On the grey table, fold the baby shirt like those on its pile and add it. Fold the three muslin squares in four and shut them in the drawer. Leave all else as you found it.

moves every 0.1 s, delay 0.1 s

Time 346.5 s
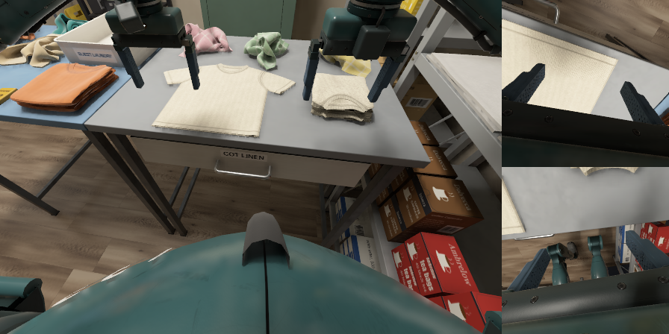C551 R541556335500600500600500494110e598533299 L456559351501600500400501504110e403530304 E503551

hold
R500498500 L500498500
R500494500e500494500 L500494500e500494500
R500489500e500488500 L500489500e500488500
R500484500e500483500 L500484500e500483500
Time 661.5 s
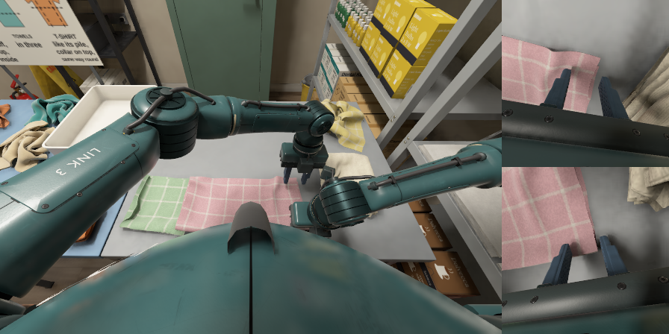C553 R534630302494597526600505502042e607551295 L532630333495600491600505501042e469553308 E500553

R501510500 L501510499
R501508501e498502501 L501508499
R501507500e497501502 L501507499
R500504500 Le504499500
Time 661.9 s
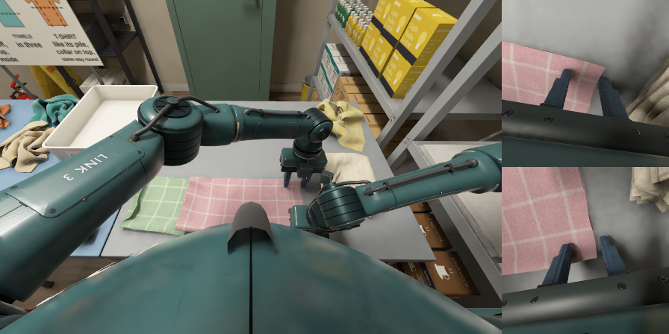C553 R534633303494596526600505502042e607552295 L532633333495600491600505501042e470555307 E500553

hold
hold
hold
hold
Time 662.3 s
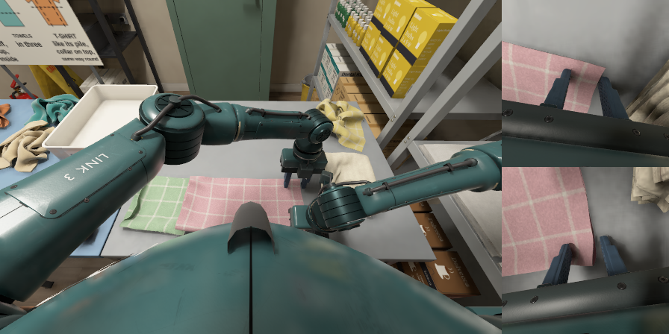C553 R534632303494596526600505502042e607552295 L532633333495600492600505501042e471554307 E500553

hold
R501503500500500500495 L500503500500500500495
hold
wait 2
R499503500499500500494 L500503500499500500494
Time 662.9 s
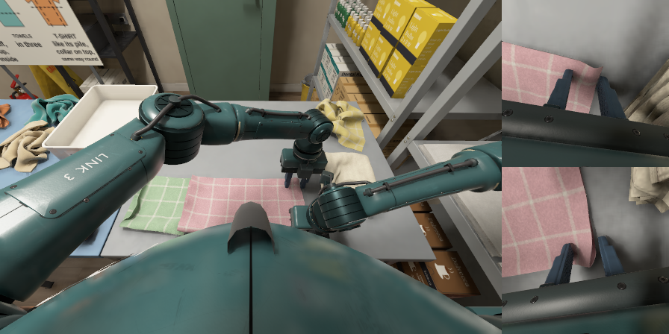C553 R535633303495596526600505502037e607552295 L532633333495600492600505501037e471554307 E500553

hold
hold
L500503499500500500500
R500503500500500500494 L500503499500500500494
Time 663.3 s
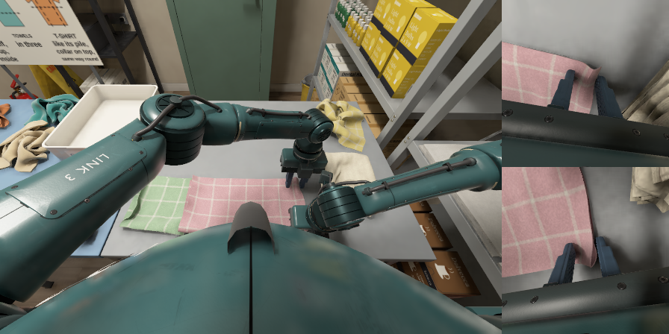C553 R534633303495596526600505502031e607552296 L532633333495600492600505501031e471554307 E500553

hold
L500503500
hold
R501503500500501500495 L500503500500500500495
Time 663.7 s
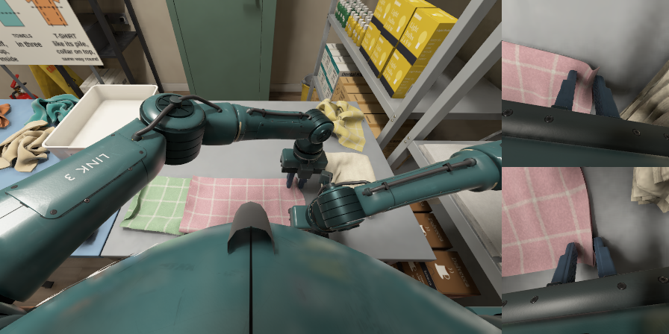C553 R534633303494596526600505502021e607552296 L532632333494600492600506501022e471554307 E500553

hold
hold
hold
R501503500499500499494 L500503500499500499494
hold
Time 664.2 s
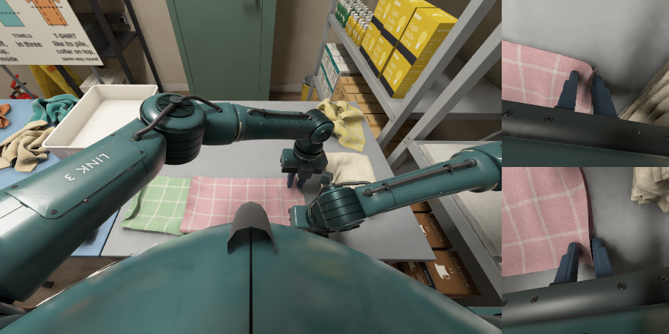C553 R534633303494596526600506502016e607552296 L532632333494600492600506501017e471554307 E500553

hold
R502503500500500500500
R502503500500500500494 L500503500500500500495
hold
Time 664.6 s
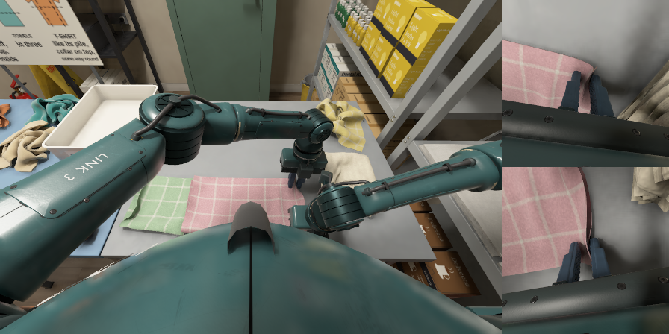C553 R534632303494596526600506502012e607552295 L532632333495600492600505501011e471554307 E500553

R501504500
hold
R501504500499500499496 L501504500500500500497
hold
